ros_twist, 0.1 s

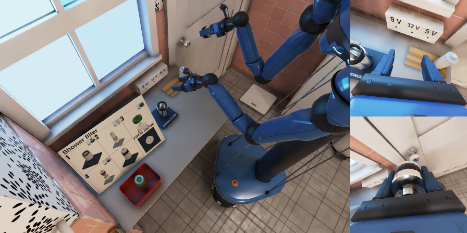R 496 -399 297, 70 -31 -65, -58 -77 -25, 59. L 593 -121 152, 76 -25 -60, -32 -95 0, 64. Base. Camera 436 603 1034, 12 -50 -86, -97 -23 0

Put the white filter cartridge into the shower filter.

right_twist: {linear: {x: 0.000, y: 0.000, z: 0.000}, angular: {x: 0.00, y: 0.00, z: 0.00}}
right_gripper: {position: 0.048}
left_twist: {linear: {x: -0.026, y: -0.230, z: -0.011}, angular: {x: 0.03, y: 0.00, z: -0.34}}
left_gripper: {position: 0.064}
cmd_vel: {linear: {x: 0.000, y: 0.000}, angular: {z: 0.00}}
